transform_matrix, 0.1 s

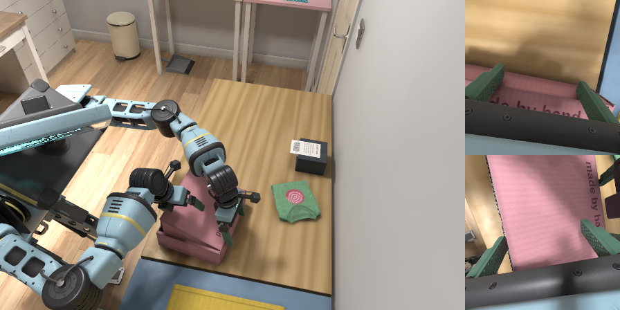R 524 9 907, 33 35 -88, 94 -12 30, 110. L 689 7 848, 23 -5 -97, -15 -99 1, 110. Base. Camera 769 -618 1813, -11 69 -71, 98 20 4
right matrix: 0.003 0.945 0.328 0.524 0.930 -0.124 0.347 0.009 0.368 0.304 -0.879 0.907; gripper: 0.110
left matrix: 0.961 -0.146 0.234 0.689 -0.138 -0.989 -0.048 0.007 0.239 0.014 -0.971 0.848; gripper: 0.110
base: 0.000 0.000 0.000

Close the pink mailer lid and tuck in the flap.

right matrix: 0.001 0.947 0.322 0.525 0.932 -0.118 0.344 0.009 0.364 0.300 -0.882 0.901
left matrix: 0.961 -0.150 0.233 0.689 -0.143 -0.989 -0.047 0.007 0.237 0.012 -0.971 0.847
